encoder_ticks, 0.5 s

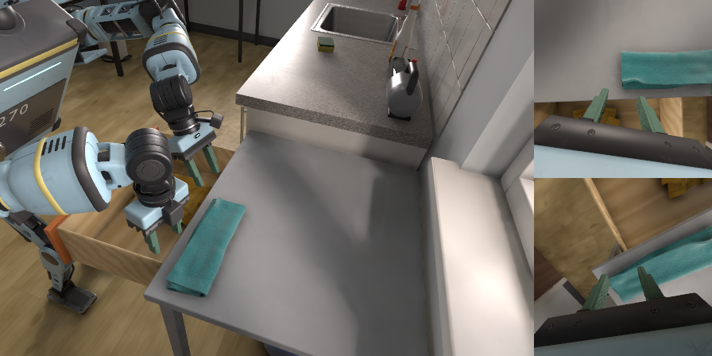R joints 125 28 -85 64 -91 96 -129, 651 -225 885, 0 0 -100, 25 97 0, 50. L joints 141 4 -113 74 -87 61 57, 646 -23 886, 40 -9 -91, -23 -97 0, 50. Torso joints 315. Base. Camera 931 -570 1437, -17 72 -67, 95 30 8
3470,2367,1081,2781,1011,3140,575,50,3651,2098,765,2885,1061,2746,2696,50,315,0,0,2048

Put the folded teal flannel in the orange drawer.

3456,2314,1071,2634,983,3095,349,51,3593,1971,749,2664,1058,2776,2744,50,315,0,0,2048
